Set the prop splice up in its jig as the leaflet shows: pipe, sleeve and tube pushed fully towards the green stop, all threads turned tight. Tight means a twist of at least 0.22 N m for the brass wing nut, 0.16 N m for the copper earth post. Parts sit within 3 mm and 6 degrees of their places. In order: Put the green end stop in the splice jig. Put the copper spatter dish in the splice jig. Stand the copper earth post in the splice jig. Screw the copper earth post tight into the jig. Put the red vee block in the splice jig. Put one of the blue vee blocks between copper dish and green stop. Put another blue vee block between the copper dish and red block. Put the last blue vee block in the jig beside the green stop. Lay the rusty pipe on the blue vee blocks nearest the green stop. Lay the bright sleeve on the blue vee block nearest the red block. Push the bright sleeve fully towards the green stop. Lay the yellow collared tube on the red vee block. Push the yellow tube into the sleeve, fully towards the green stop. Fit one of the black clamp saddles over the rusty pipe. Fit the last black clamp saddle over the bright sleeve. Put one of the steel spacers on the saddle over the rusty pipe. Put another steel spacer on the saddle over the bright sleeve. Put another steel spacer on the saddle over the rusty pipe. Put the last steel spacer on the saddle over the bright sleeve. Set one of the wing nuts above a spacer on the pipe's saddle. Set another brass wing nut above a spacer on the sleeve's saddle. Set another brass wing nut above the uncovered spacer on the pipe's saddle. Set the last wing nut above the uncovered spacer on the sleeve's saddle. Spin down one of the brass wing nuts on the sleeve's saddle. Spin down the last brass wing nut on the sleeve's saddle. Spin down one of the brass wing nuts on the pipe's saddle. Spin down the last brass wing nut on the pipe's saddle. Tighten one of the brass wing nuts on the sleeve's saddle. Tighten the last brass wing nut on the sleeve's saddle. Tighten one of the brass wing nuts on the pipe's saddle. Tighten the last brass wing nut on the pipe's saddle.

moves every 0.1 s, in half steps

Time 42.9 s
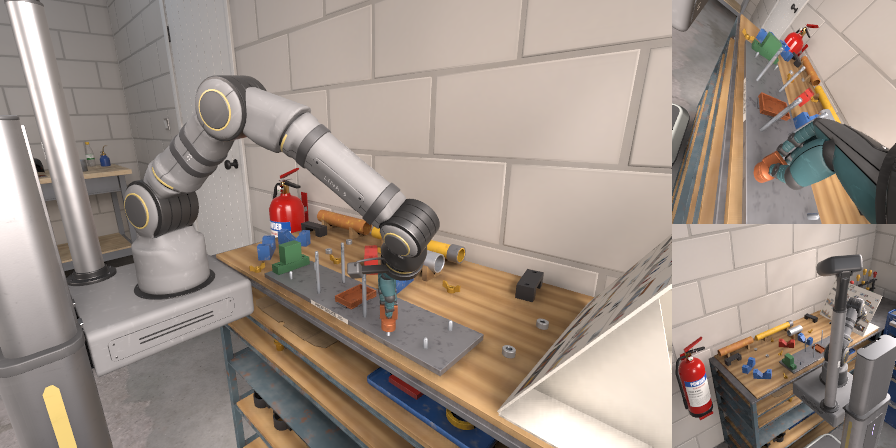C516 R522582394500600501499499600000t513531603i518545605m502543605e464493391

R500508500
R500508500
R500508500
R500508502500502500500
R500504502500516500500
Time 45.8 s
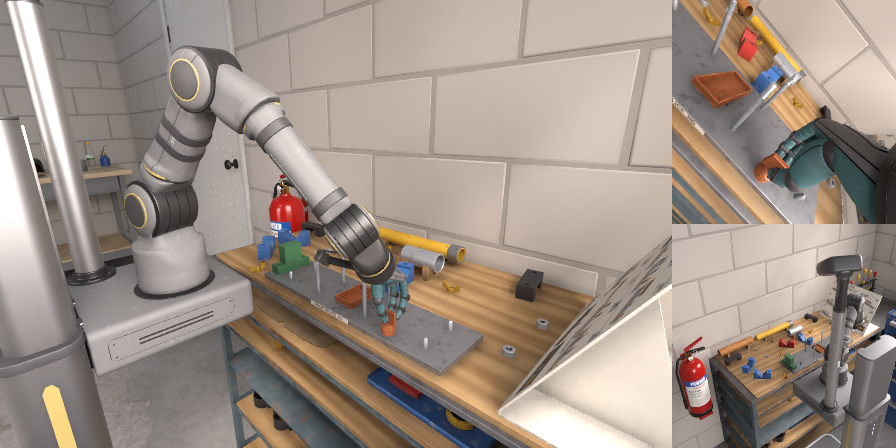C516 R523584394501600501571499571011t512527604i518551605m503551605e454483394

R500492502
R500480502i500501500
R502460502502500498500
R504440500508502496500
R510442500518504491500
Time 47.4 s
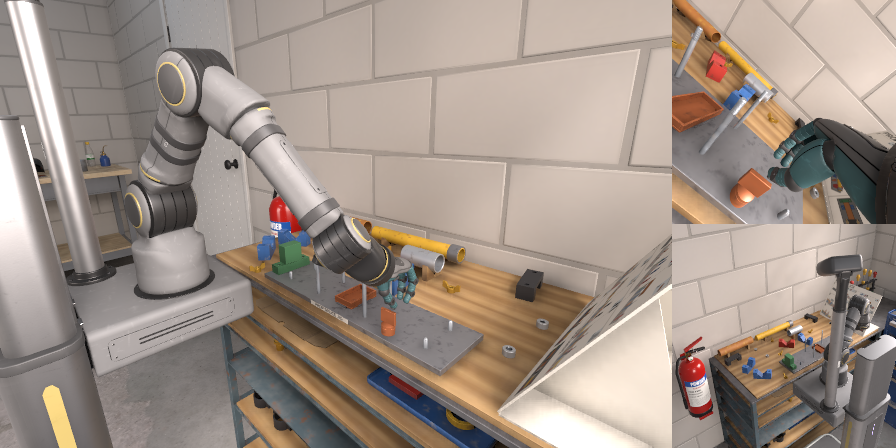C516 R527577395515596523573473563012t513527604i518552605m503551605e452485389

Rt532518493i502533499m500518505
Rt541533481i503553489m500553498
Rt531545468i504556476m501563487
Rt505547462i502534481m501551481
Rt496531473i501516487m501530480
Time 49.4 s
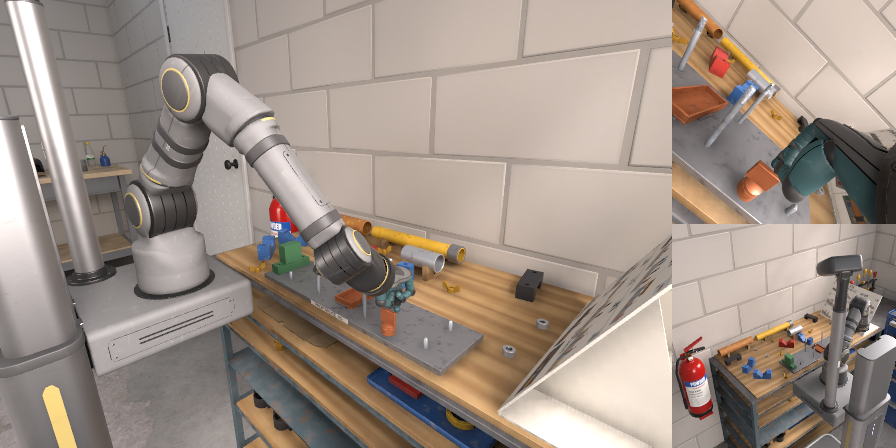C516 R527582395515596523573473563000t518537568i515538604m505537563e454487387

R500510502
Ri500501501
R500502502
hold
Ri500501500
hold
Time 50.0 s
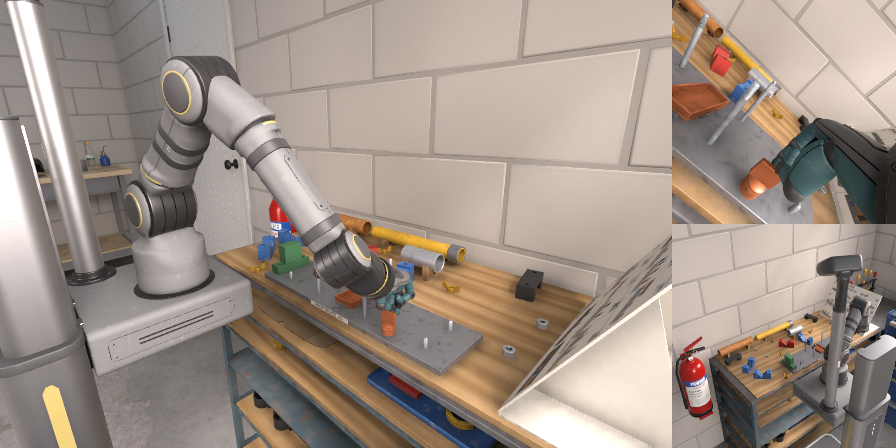C516 R527583395515596523573473563000t518537568i515539604m505537563e454487387

R500500498
R501500484i500499500
R498500468500498500500
R486500461i500499500
R470500467i500501500
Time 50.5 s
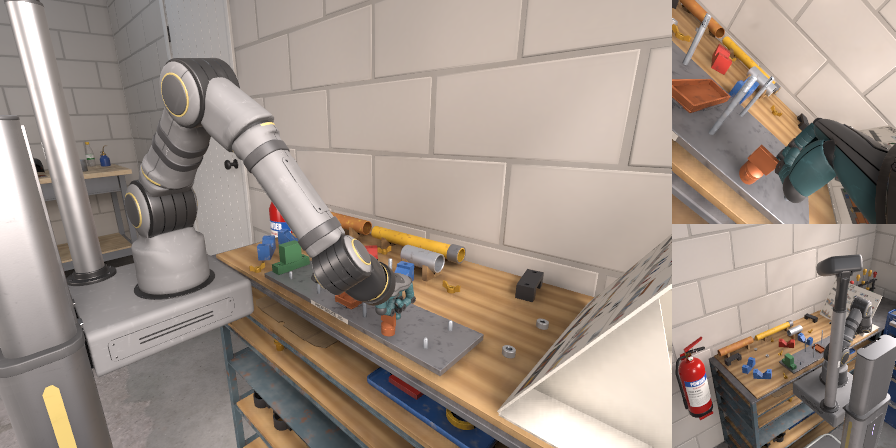C516 R526583391515596523572473563000t518537568i514541605m505537563e454488385

R459500486
R454500508
R465500530
R482498545
R508500548i499500500
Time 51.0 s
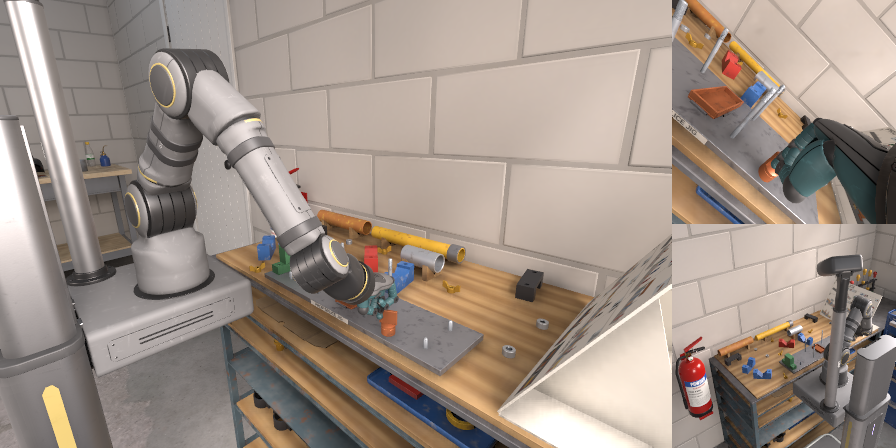C516 R519583393515596523573473563000t518537567i515537604m505537563e451485386

R530500541i499503501
R545500518
R548500496i499505502
R537500474i499503501
R520500459i499503501
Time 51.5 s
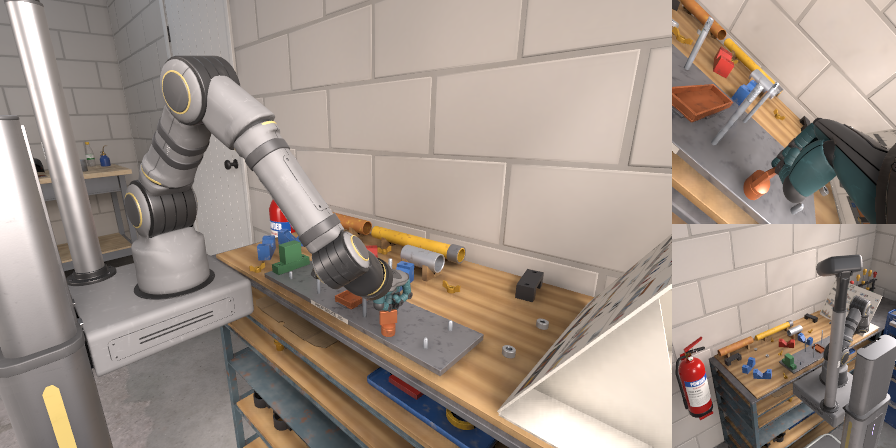C516 R526583395515596523572473564000t518537567i515540604m505537563e454487387

R494500454i499503501
R474500461
R459500482
R454500506
R463500528
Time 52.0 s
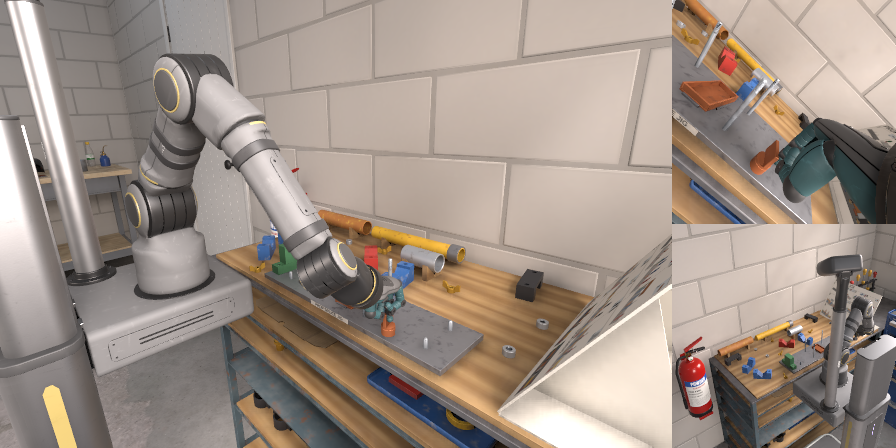C516 R520583389515596523573473563000t518537567i514545606m505537563e452487385

R480500545
R504500552i500496499
R528500547i500498499
R543500524
R550502500
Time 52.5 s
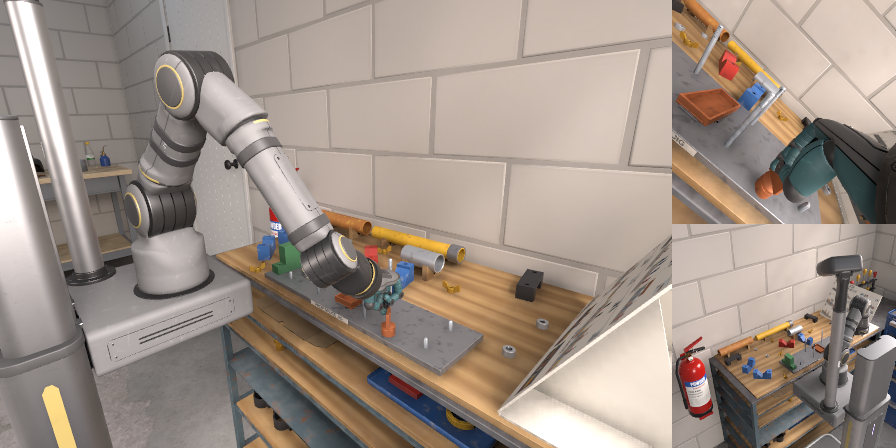C516 R522583396515596523573473563000t518537567i516534602m505537563e452486387

R539500478i499506503
R524502461i499507503
R500500456
R476500461i499502501
R461500482i500499500
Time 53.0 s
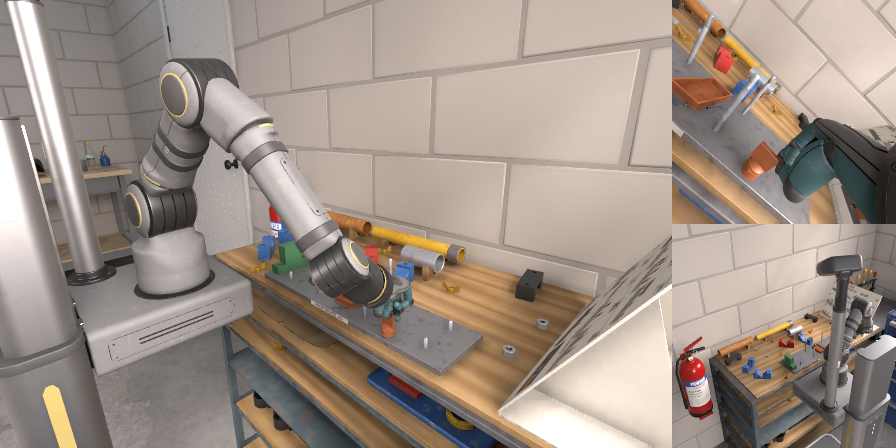C516 R525584390515596523572473564000t518537567i514544606m505537563e454488385

R454500502i500498499
R463500526i500497499
R478500543i500498499
R502500550i500497499
R524500547
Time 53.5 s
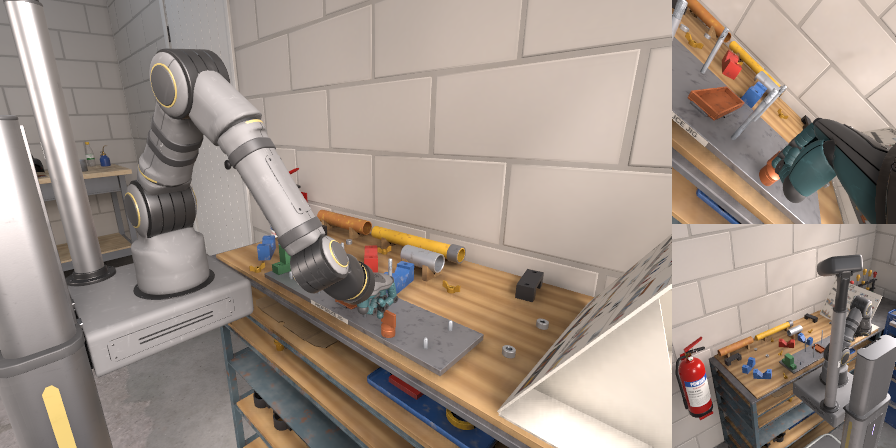C516 R519584394515596523573473563000t518537567i515538604m505537563e451485387

R543500528
R550500504i499502501
R543500480i499502501
R526500461
R500500456
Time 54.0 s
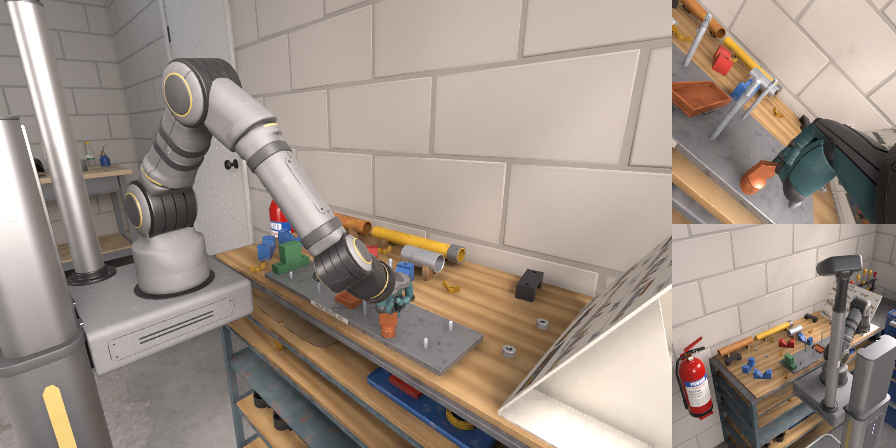C516 R526584393515596524572473564000t518537567i514540605m505537563e455488386

R478500459i500501500
R461500480i500499500
R454502500
R463502524i500499500
R478502541i500497499
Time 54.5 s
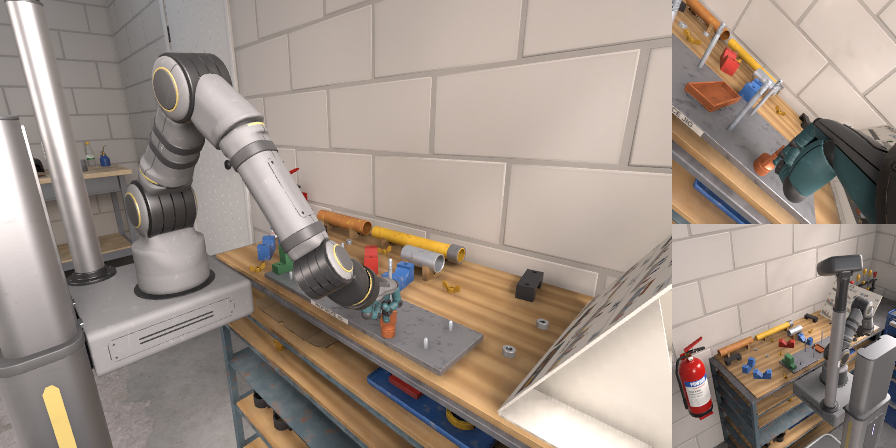C516 R520584390516596523573473563000t518537567i514544606m505537563e452487385

R500502546i501496499
R518502545i501496499
R533502528i500498499
R538502510i499502501
R534502494i499504501
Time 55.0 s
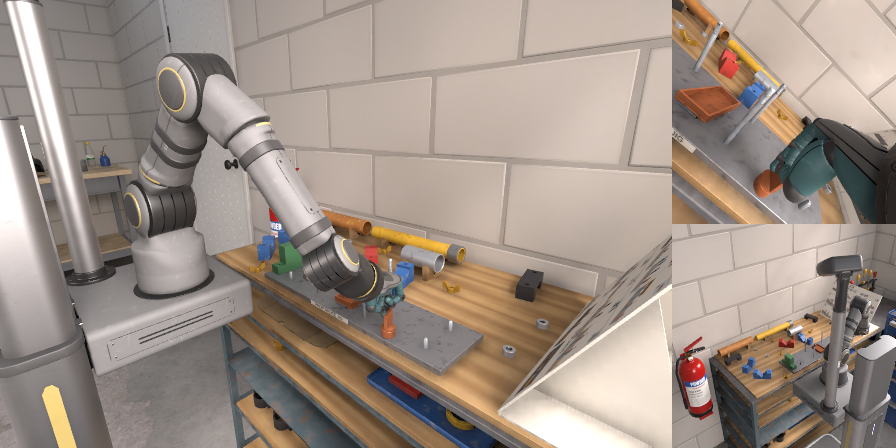C516 R523584396515596523572473563000t518537567i516533602m505537563e453486387

R529502483i499506502
Ri498507503
Ri498509503
Ri498509503
Ri498507502
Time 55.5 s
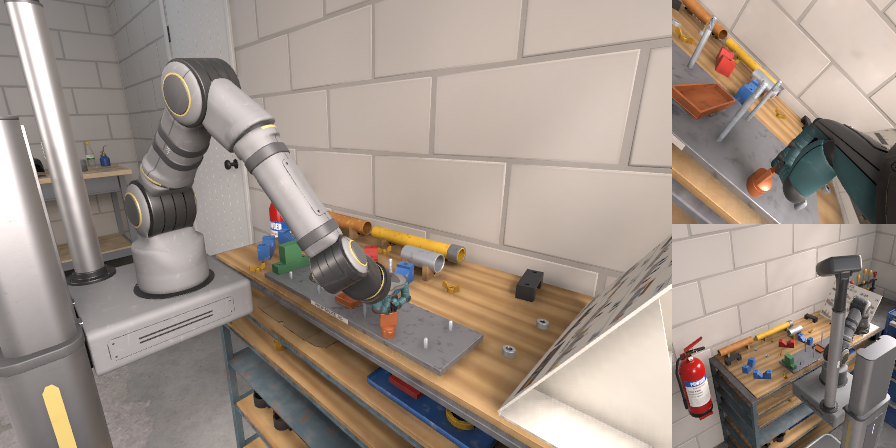C516 R525585395515596524572473564000t518537567i515538604m505537563e455488386

Ri499505501
Ri499506501
R506500494
R502500502i499506501
R500490508i499506501
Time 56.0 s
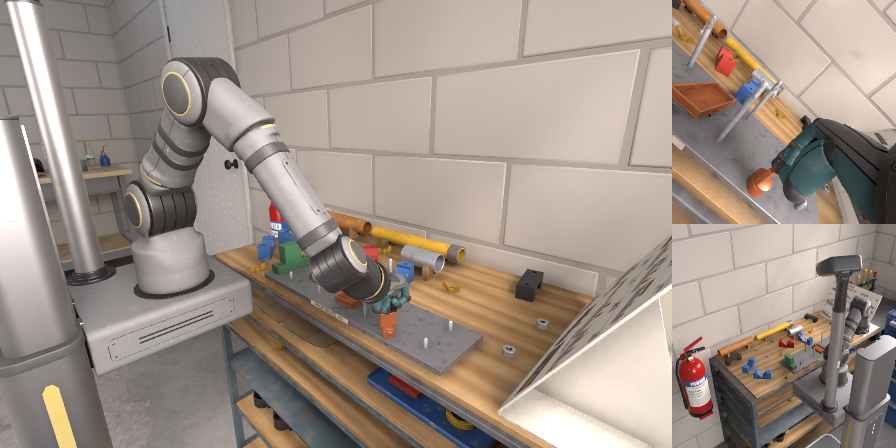C516 R525585395515596523572473564000t518537567i515540604m505537563e455488386

R498474510i498507501
R498462510
R498460510i499503501
R500470506i500499500
hold
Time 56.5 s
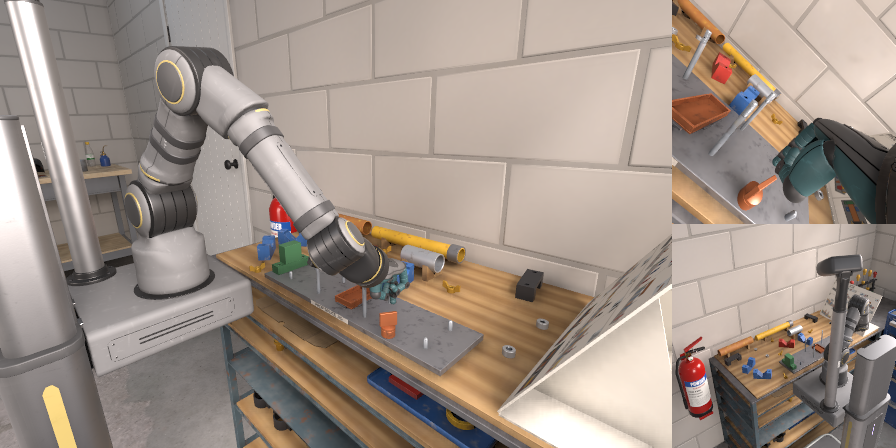C516 R524578397515596523572473563000t518537567i514542605m505537563e452484389

R502492502i500498499
hold
hold
Ri500499500
hold
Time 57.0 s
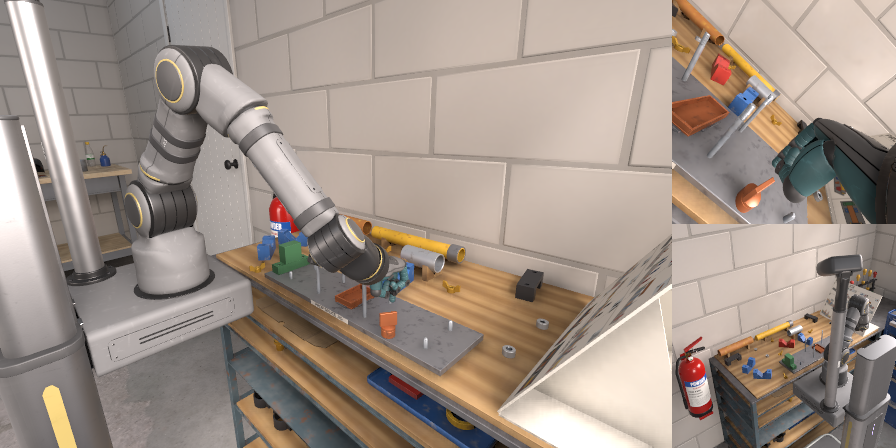C516 R524578397515596523572473563000t518537567i514540605m505537563e451484390

Rt499500507i500506502m500499503
Rt498493525i499522504m499504519
R500500500t496472536i500539502m499524537
Rt496457529i501539499m500544537
Rt497460514i501527497m501543524
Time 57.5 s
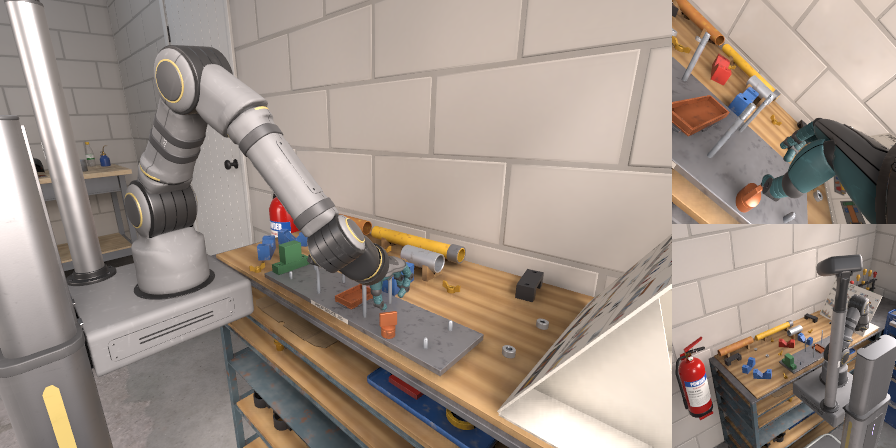C516 R524578397515596523572473564052t514507605i515579607m505565603e451484390

Rt498474500i502515496m499530507
Rm499516500
Ri502504499m499509500
hold
Rt500499500m500502500
hold
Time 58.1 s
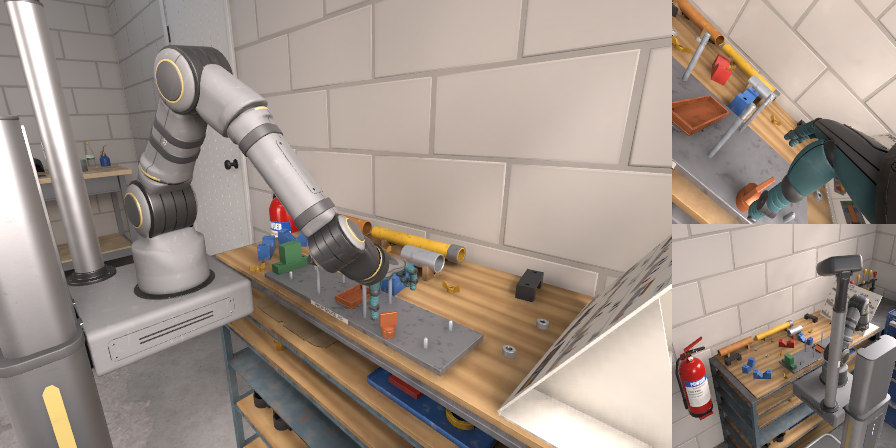C516 R524578397515596523572473563080t512490603i517589604m504589606e451484390

R500500500496494502500t500510501i500495501m500495499
R498500498490478504500t500516501i500490501m500490499
R496500496484460505500t500512501i500488501m500488500
R494500496478444505500t500511500i501488500m500487500
R492500494476436507500t500512500i501489500m500487501
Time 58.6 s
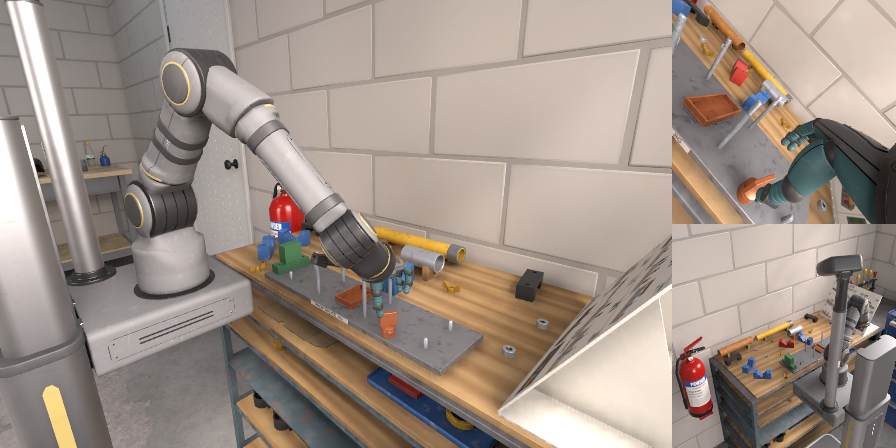C516 R524578396509598518560480577060t512504605i517576605m504577605e454485390

R490502494474434507500t500513500i500489500m500488500
R492506494474436507500t500512500i500488500m500488500
R492516494476440507500t500510500i500488500m500488500
R494528496480454505500t500501500i500496500m500497500
R496536498488472503500t501514497i500490498m500495499
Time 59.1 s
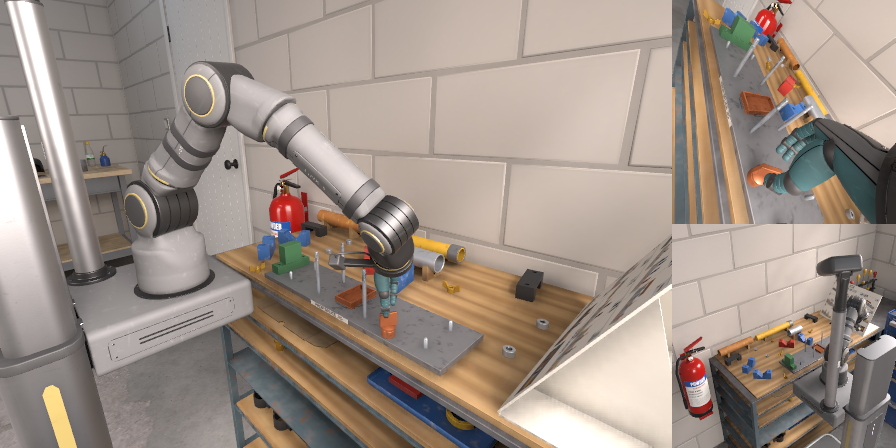C516 R521580394500600503521497598028t512519605i518560606m504560605e460489392

R498534500t500502500i500496500m500496500
R500522500498496500500t500503500i500495500
Rt500501501i500497501m500496500
Ri500496500m500495500
Rt500501500i500499500m500499500
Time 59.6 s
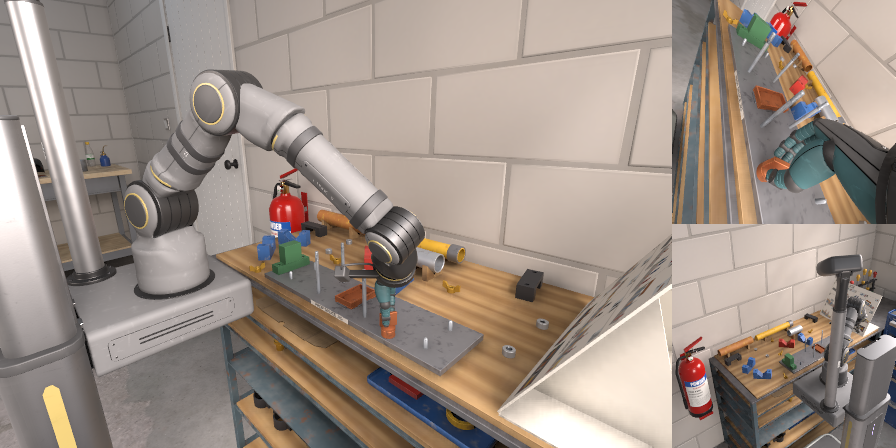C516 R521585394500600500516500599016t513525604i518553605m504554605e462492391

Rt501513496i499491497m500495498
R500500502500514500500t500501500i500499500m500499500
R500500504500540500500t501506498i500496499m500497499
R502500504500566500500t501513495i500493497m500496498
R502500504500582500500i500491496m500495498
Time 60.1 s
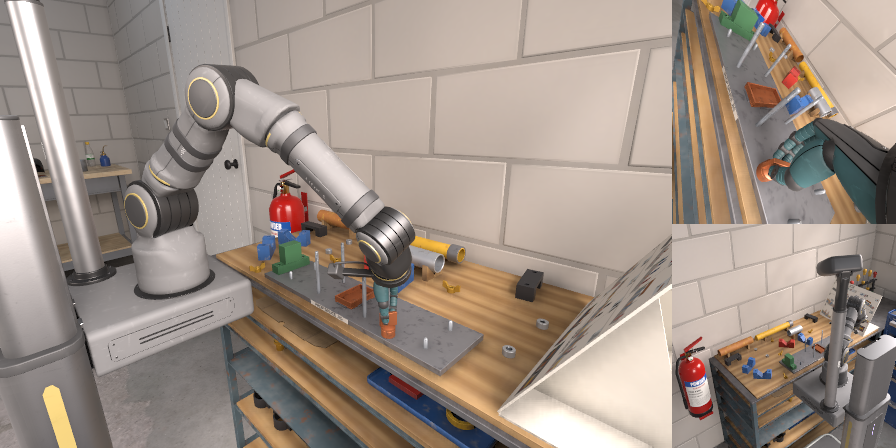C516 R521585394500600500532500595007t512530603i518547604m504552605e460489392

R502498506500590500500t502513496i500494498
R504498506500592500500t504512496i500498500
R506498504500592500500t506511496i500501501m500495498
R506500504500590500500t507508498i500503501m499495499
R506500502498578500500t508506499i500504502m499496499
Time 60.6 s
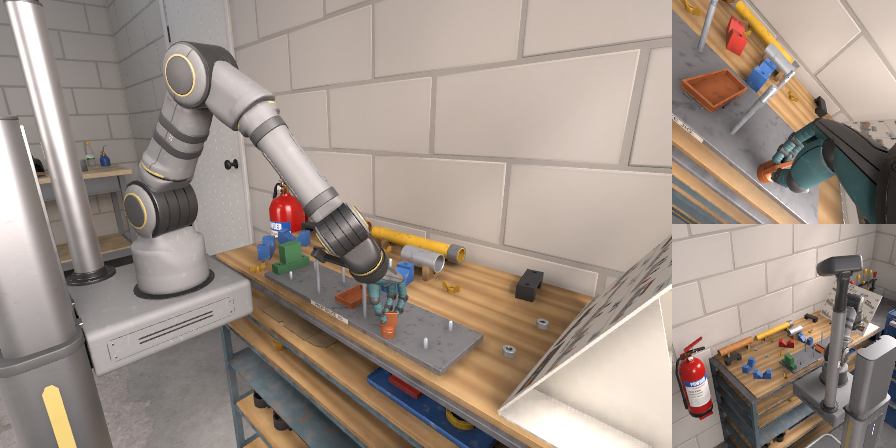C516 R521585395500600501582500557008t507528603i518543603m505553605e452481396

R504500500498552502500t509504499i500504501m498497499
Rt509504500i500504501
Rt509503500i500503501m499497499
Ri500503501
Rt508504500i500501500
hold
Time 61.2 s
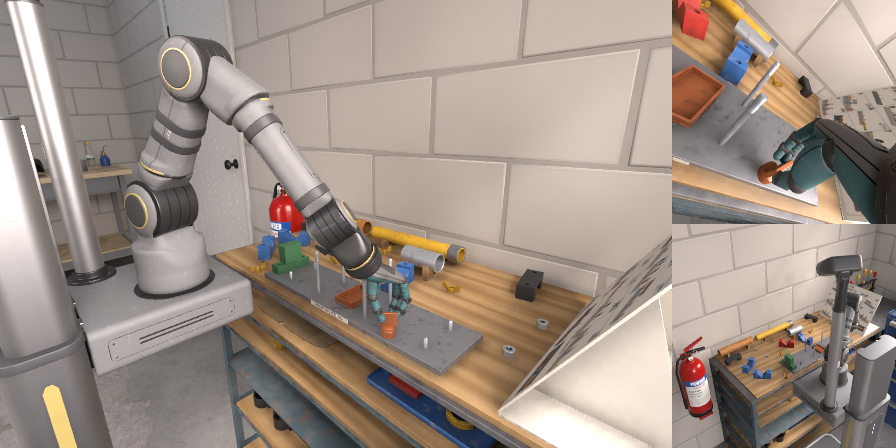C516 R522585395499600500593501537012t505526604i518549604m505554606e449479398

Rt508502500i500501500m499498499
Rt508499501i500504501m499500500
Rt508497501i500506501m499501500
Rt508497501m499502500
Rt509497500
Rt510498500m498501500
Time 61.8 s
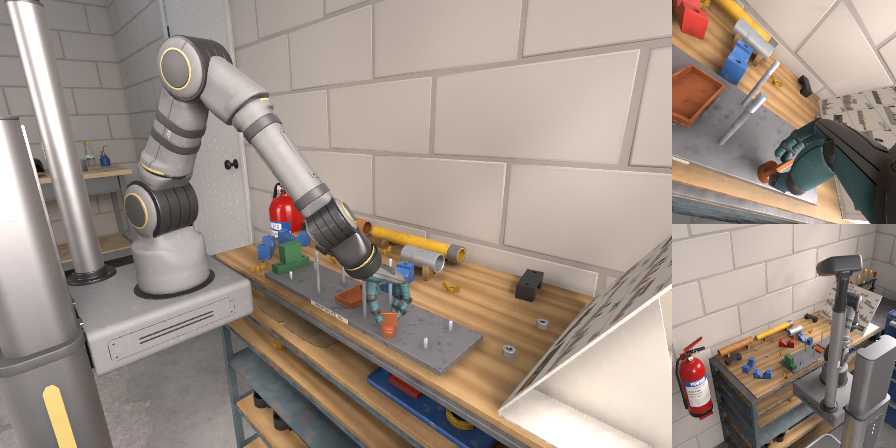C516 R522585395499600500593501537020t508522604i518555605m505556605e449479398

Rt510499500
R502500498500498498500t510500500
R504500496500486498500t507503500m498500499
R504496496500470500500t503500500i500504500m498503499
R504472496500464500500t497493500i500509500m497510499
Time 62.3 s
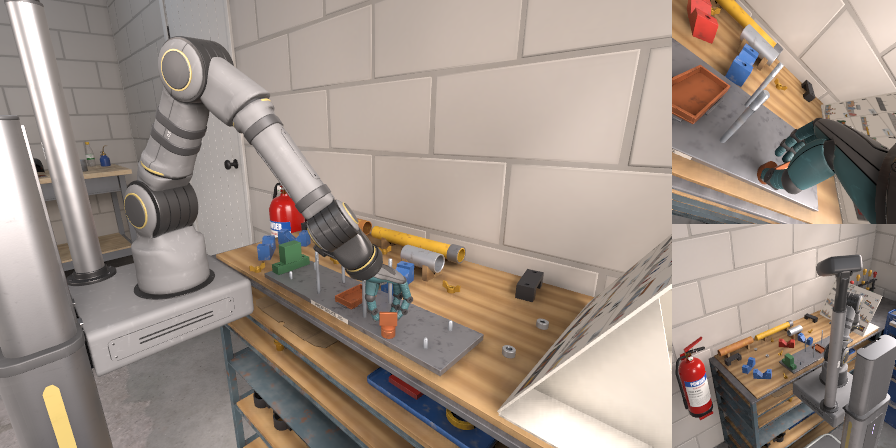C516 R522584395500600500589500545024t519521604i518557605m503558605e450480398

R502442498500470500500t495485500i500514500m498517499
R504408506t494483499i500513500m500515500
R503388516502498502500t497490500m502508501
R514402551506514502500t499497500m502501501
R522436589508524502500
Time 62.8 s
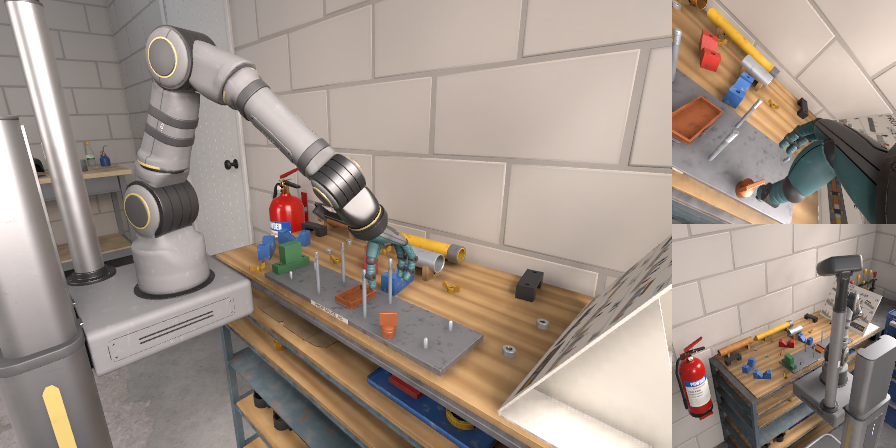C516 R523566399499600502587500550054t513505604i518571605m503573605e443475404

R530470624510532500500t500502500
R536490636512534501500
R535496640512536501500
R535498640512534501500
R535500642512534501500
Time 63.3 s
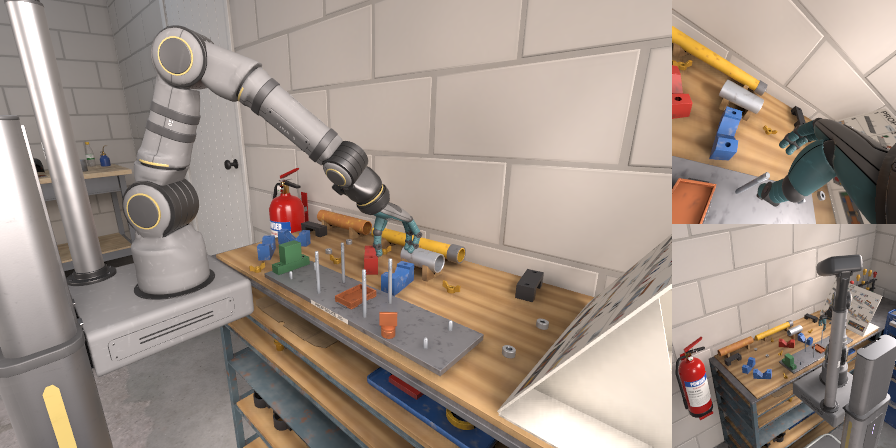C516 R530564427500600510596498528052t513507604i518572605m503572605e441473412

R535500642512536501500
R535502642512536501500
R531502642512536499500
R517510643512538499500
R499518642512538499500
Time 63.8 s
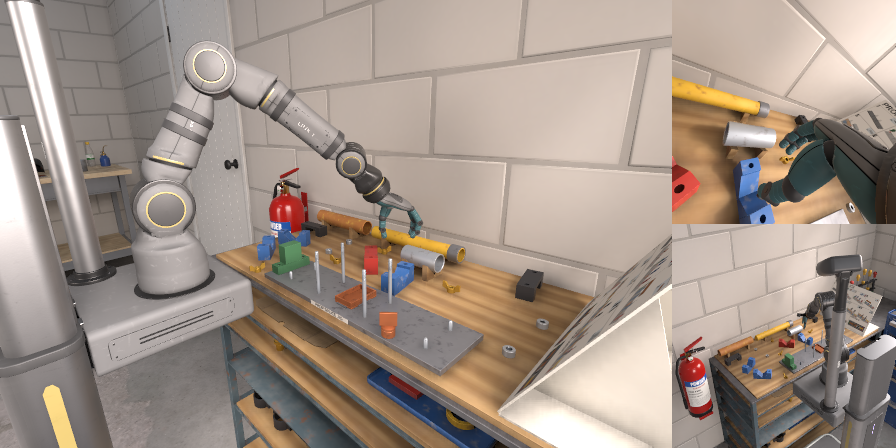C516 R536565456502598517600497502052t513507604i518572605m503572605e445476428

R472532635512538497500
R448542624510536496500
R433552607510534494500
R430558591508530494500
R445558565506522496500
